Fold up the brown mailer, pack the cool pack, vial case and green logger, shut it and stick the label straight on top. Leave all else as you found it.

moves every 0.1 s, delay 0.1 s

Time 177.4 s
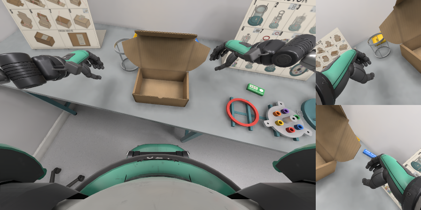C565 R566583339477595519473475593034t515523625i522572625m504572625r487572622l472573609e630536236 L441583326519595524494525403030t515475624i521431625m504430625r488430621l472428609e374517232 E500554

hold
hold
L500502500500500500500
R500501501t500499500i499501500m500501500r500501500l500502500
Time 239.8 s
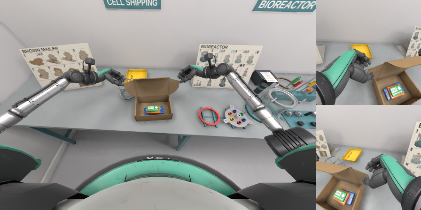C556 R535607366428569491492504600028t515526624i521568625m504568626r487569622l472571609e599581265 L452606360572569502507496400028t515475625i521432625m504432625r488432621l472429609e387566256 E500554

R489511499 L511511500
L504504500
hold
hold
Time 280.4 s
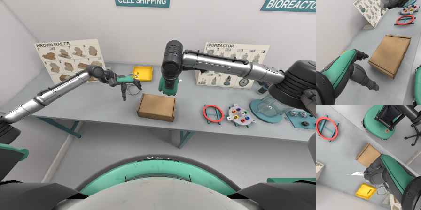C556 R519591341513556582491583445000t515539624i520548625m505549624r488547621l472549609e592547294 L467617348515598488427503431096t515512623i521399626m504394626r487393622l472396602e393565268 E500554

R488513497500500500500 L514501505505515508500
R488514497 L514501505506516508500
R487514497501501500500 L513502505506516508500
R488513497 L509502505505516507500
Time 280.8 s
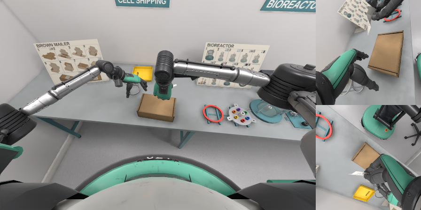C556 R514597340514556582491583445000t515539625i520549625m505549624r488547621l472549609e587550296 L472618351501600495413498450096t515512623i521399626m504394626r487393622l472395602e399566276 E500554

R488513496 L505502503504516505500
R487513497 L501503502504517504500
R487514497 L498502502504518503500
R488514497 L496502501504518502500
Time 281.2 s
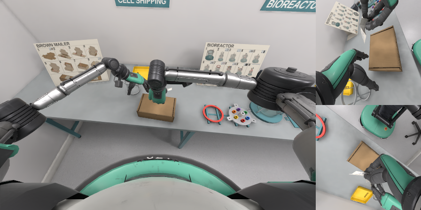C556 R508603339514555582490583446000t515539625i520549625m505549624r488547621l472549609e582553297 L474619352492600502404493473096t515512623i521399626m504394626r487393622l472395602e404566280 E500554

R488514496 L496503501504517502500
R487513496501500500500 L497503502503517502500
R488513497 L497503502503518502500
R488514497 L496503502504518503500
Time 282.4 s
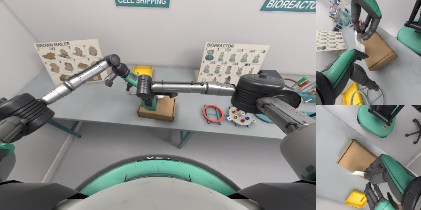C556 R499614336515554582490584446000t516539625i520549625m505548624r488547621l472549609e572559298 L471621354490598516402488518096t515512623i521399626m504394626r487393622l472395602e409565284 E500554

hold
hold
hold
hold
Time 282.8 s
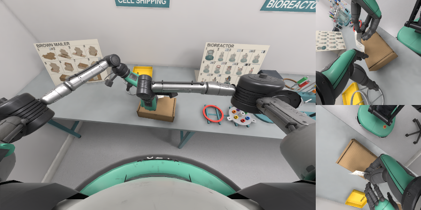C556 R499614336515554582490584446000t516539625i520549625m505548624r488547621l472549609e572559298 L471621354490598516402488517096t515512623i521399626m504394626r487393622l472395602e409565284 E500554

Rt501510496i500497499
hold
hold
hold
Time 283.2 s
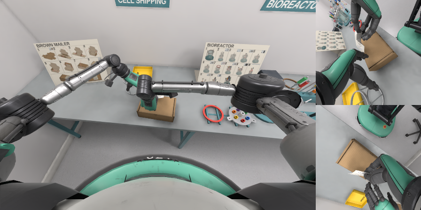C556 R499614336515554582490584446000t516539624i521549625m505548624r488547621l472549609e572559298 L471621354490598516402488517096t515512623i521399626m504394626r487393622l472395602e409565284 E500554

hold
hold
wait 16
R499505505500499500500 L502500499
R498511510500498500500 L504501499
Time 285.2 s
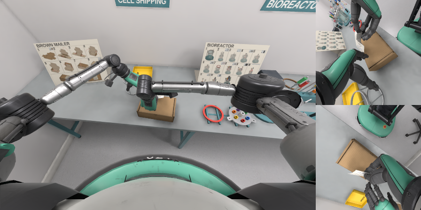C556 R499614337515554583490584446000t516539624i521549625m505548624r488547621l472549609e572559298 L471621354490598516402488517096t515512623i521399626m504394626r487393622l472395602e409565284 E500554

R497513508 L505502500e501498502
R498512502 L505502500
R499511495 L505501500
R500511492 L505501499
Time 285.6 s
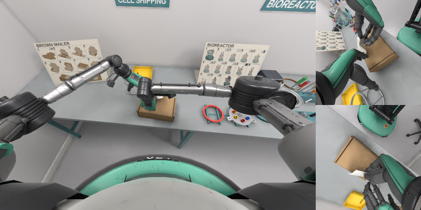C556 R498619339514555583491584446000t516539624i521549625m505548624r488547621l472549609e570560297 L473622354490598516402487517096t515512623i521399626m504394626r487393622l472395602e409565285 E500554

R500511491 L504501499
R500511492 L504502499
R500511493 L504502500
R500511494 L504501500
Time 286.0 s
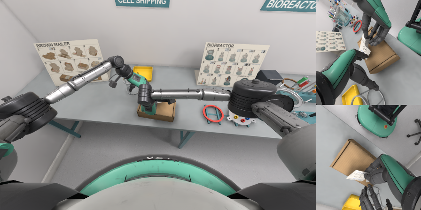C556 R498624336514554583491584446000t516539624i521549625m505548624r488547621l472549609e570563296 L475623354490598516402488517096t515512623i521399626m504394626r487393622l472395602e410565285 E500554

R500511495 L505501500
R500511495 L505501499
L503501499
R500502499
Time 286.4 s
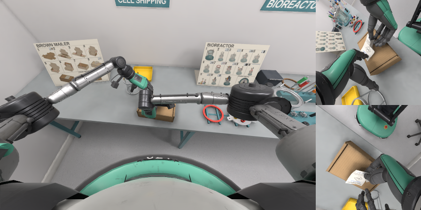C556 R498629334514555583491584446000t516539624i521549625m505548624r488547621l472549609e570565295 L477623354490598516402488517096t515512623i521399626m504394626r487393622l472395602e411566286 E500554

hold
hold
hold
hold
hold
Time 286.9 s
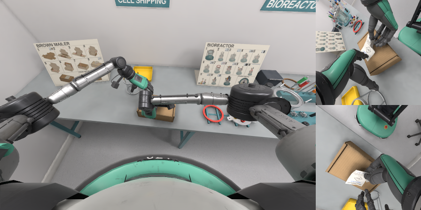C556 R498629334514554583491584446000t516539624i521549625m505548624r488547621l472549609e570565295 L477623354490598516402488517096t515512623i521399626m504394626r487393622l472395602e411566286 E500554

hold
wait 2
Rt500510497m500496497
hold
hold
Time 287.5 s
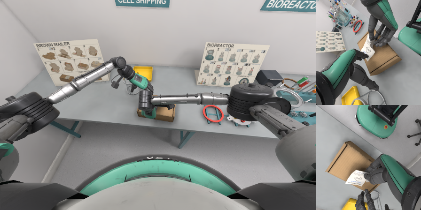C556 R498629334514554583491584446000t516539624i521549625m505548624r488547621l472549609e570565295 L477623354490598516402488517096t515512623i521399626m504394626r487393622l472395602e411566286 E500554

hold
hold
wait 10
R499499500500502500500
R498499501500505500500
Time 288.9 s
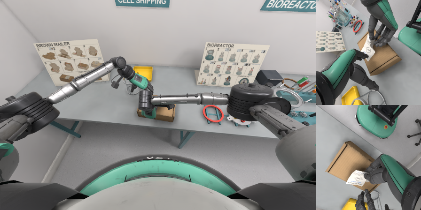C556 R498629334514554583491584446000t515539624i521549625m505548624r488547621l472549609e570565295 L477623354490598516402488517096t515512623i521399626m504394626r487393622l472395602e411566286 E500554

R497499501500507500500
R496499500500507500500
R496499500500507500500
R497500500500506500500
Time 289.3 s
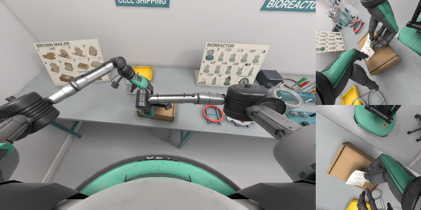C556 R497629334521555581486584447000t515539624i521549625m505548624r488547621l472549609e567566295 L477623354490598516402488517096t515512623i521399626m504394626r487393622l472395602e411566286 E500554

R498500500500504500500
hold
hold
hold
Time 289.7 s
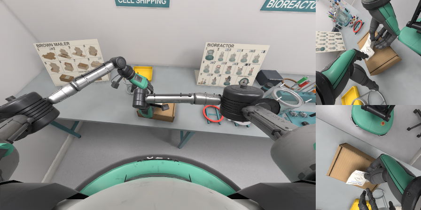C556 R496629334526555580483584448000t515539624i521549625m505548624r488547621l472549609e565567295 L477623354490598516402488517096t515512623i521399626m504394626r487393622l472395602e411566286 E500554

L516504496
R500500499500501500500 L530509493500499500500
R500500498500502500500 L528513494
R500499498500502500500 L517515497
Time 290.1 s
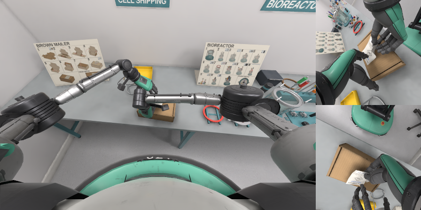C556 R496629334527555579483584448000t515539624i521549625m505548624r488547621l472549609e565567295 L485626352490598516402488517096t515512623i521399626m504394626r487393622l472395602e415567287 E500554

L508514498
L502511499
R500500499 L500510500
L500509500
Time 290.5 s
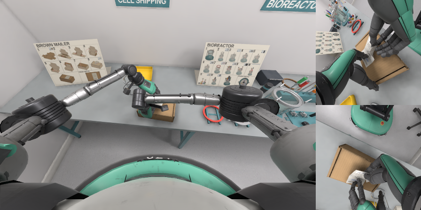C556 R496629333528555579482584449000t515539624i521550625m505548623r488547621l472549609e564567295 L488632351490598516402488517096t515512623i521399626m504394626r487393622l472395602e418570287 E500554

Ri500495498 L500507500m500499500
Rt500511496i500494498m500495498
Rm500496498 Li500495498m500497500
Rt500513496 Li500494498
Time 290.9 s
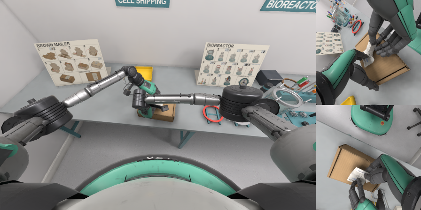C556 R497629333528554579482584449000t516539624i522550626m504546623r488547621l472549609e564567295 L488632352492598516402489517096t515512623i521399626m504396625r487393622l472395602e418571287 E500554

Rt499511497m500498499 Li500493498
Rt499510497 Li500493498m499496500
Li500498499
Li500501500
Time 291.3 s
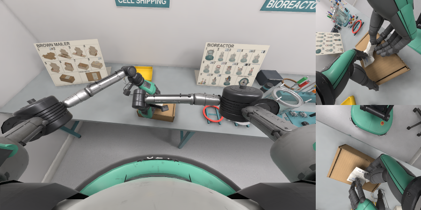C556 R496629333528555579482584449000t516540625i522551626m504546623r488547621l472549609e564567295 L488633352492598516402490517096t515512623i521392623m504395625r487393622l472395602e418571287 E500554

Lm499495500
Li500499500
hold
Li500497499
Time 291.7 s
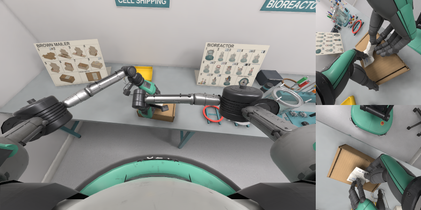C556 R497629333528554579482584449000t516540625i522551626m504546623r488547621l472549609e564567295 L488633352492598516402490517096t515512623i521396625m504395625r487393622l472395602e418571287 E500554

Lm499494501
hold
hold
R500498500t499506498i499496499m500499499 Lm499493500
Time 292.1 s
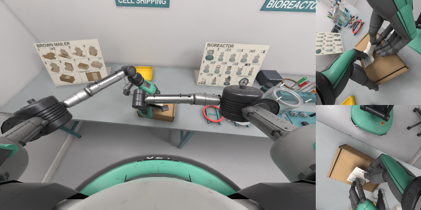C556 R497629333528554579482584449000t516540625i522551626m504546623r488547621l472549609e564567296 L488632352492598516402490517096t515512623i521394624m504395626r487393622l472395602e418571287 E500554

R500497500t500501500i500499500m500499500
R500496500t500499500i500501500m500501500r500501500l500501500
R499496498t500499500m500502500r500502500l500502500 Lm499493499
R498497490t500498499i500502500r500503500l500503500
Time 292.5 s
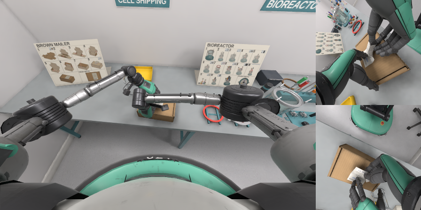C556 R497628333528554579482584449000t516539625i522552626m504547624r488548621l472549609e565567296 L488632352493598516402490517096t515512623i521394624m504394626r487393622l472395602e418571287 E500554

R497498481t500497500i500501500m500502500r500503500l500503500 Lm498494499
R496498477t500493500i500508500m500509501r500510500l500509500e499501500
R495497474t499492500i500508498m500510500l500512500 Lm497501501
R494494471t499495500i499509498m500511501r500508500l500509500 Li500501500m499504501
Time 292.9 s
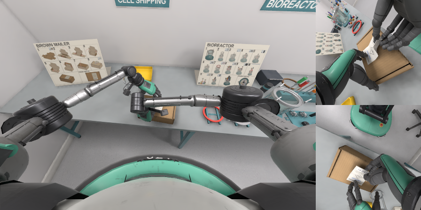C556 R495627326528554579482584449006t516535625i522559627m504553624r487554621l472555609e564567295 L488633352493598516402490517096t515512623i521393624m503387624r487393622l472395602e418571287 E500554

R494493471t500499500i499505498r500506500l500506500 L498504500m499505501
R497495482t500501500i498503499m500503501 Lm500507502
Ri498500499 Lm500508502
R500500501i499499500 Lm501509502
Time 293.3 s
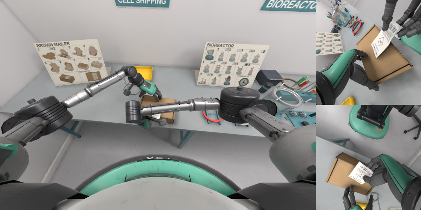C556 R494625317527554579482584449016t515532624i521565624m504562625r488562621l472564609e563568295 L488633351492598516402490517096t515512623i521394624m502387624r487393622l472395602e418571287 E500554

Ri500498500 Lm501510502
Ri500498501 Lm501511502
Ri500498501 Lm501512503
Ri500498501 Lm501512503
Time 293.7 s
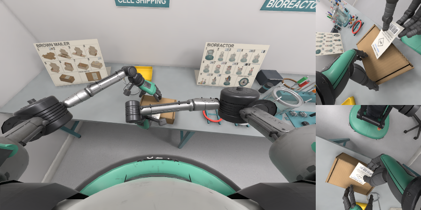C556 R493625317528554579482584449015t515532624i520564625m504562625r487562621l472564609e563568295 L488633351492598516402490517096t515512623i521394624m503389624r487393622l472395602e418571287 E500554

R499501501i500498500 Lm502512503
Ri501498500 Lm502512502
Lm502512502
hold
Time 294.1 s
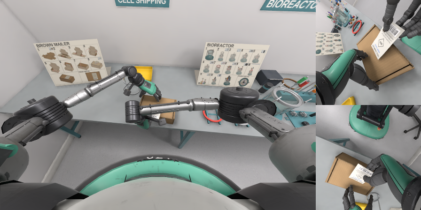C556 R493625317528554579482584449014t515532624i521561625m504562625r487562621l472564609e563568295 L489632352493598516402490517096t515512623i521394624m504392625r487393622l472395602e418571287 E500554

Ri500499500 Lm501511502
hold
Lm501510502
hold
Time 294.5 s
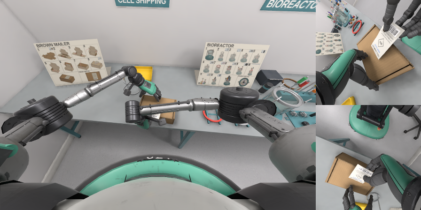C556 R493625317528554579482584449014t515532624i521560625m504562625r487562621l472564609e563568295 L489632352493598516402490517096t515512623i521394624m504395625r487393622l472395602e418571287 E500554

Ri500501500
Lm501508502
hold
hold
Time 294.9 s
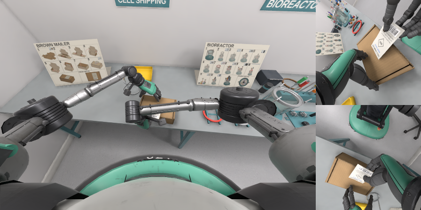C556 R493625317528554579482584449014t515532624i521561625m504562625r487562621l472564609e563568295 L489632352493598516402490517096t515512623i521394624m504395625r487393622l472395602e418571287 E500554

Lm501507502
hold
hold
Lm501506501
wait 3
Lm500505501
hold
Ri500501500
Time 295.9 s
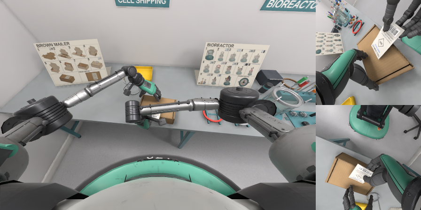C556 R493625317528554579482584449014t515532624i521561625m504562625r487562621l472564609e563568295 L488632352493598516402490517096t515512623i521394624m504395625r487393622l472395602e418571287 E500554

hold
Lm500505501
hold
Lm501504501
